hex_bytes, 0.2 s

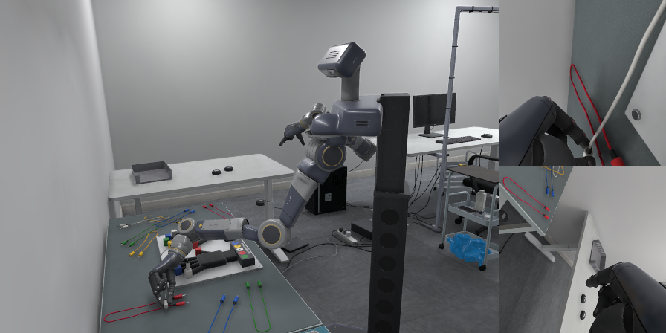R 199 359 1809, 2 76 64, -100 0 4, 72, tips 15 -12 123, 15 106 124, 6 43 74, -10 40 66, -21 39 60. L -288 667 975, 24 68 -69, 95 0 33, 0, tips 13 -35 125, 17 -56 126, 6 -45 63, -10 -43 56, -22 -42 51. Base. Camera 1451, -1 25 97, 100 4 0

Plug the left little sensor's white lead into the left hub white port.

80080080080080080041080080080080080080080080080080080080080080080079786174C83984A82BFF78007E67FA8008137FA800800800800800800800800800800800800
